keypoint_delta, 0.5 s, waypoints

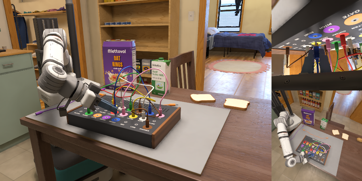R -91 287 704, 76 58 30, -36 -2 93, 10. Base. Camera 392, -1 30 95, 100 3 0

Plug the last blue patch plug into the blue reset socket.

R500513500496500509503500491 B500500500
